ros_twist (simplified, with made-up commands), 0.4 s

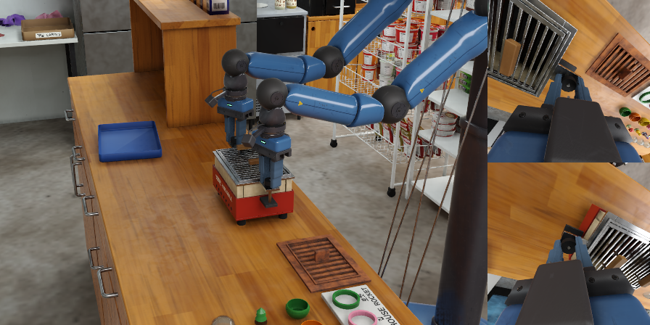R 674 -85 143, 0 0 -100, -57 82 0, 27. L 672 210 143, 0 0 -100, -37 93 0, 29. Base. Camera 1182 1601 839, -28 -87 -40, -95 30 0

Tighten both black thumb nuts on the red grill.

right_twist: {linear: {x: 0.001, y: -0.001, z: -0.001}, angular: {x: 0.00, y: 0.00, z: 0.18}}
right_gripper: {position: 0.042}
left_twist: {linear: {x: 0.000, y: -0.002, z: 0.000}, angular: {x: 0.00, y: 0.00, z: 0.18}}
left_gripper: {position: 0.044}
cmd_vel: {linear: {x: 0.000, y: 0.000}, angular: {z: 0.000}}
